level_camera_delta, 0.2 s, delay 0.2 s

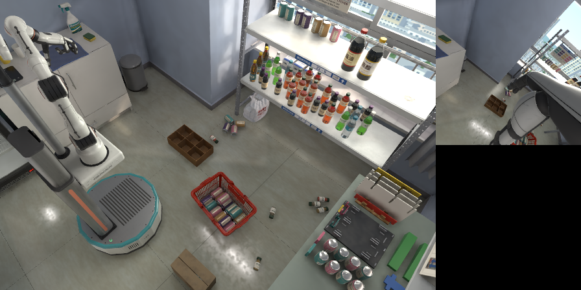R -910 1021 1380, 0 100 0, 65 0 76, 136, tips 21 -16 175, 34 149 177, 9 149 178, -14 57 94, -31 56 85. Base. Camera 2333, 0 81 59, 100 -1 0

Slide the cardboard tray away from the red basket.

R500500501500500500500t500500500i500500500m500500500r500500500l501500500 B580590402
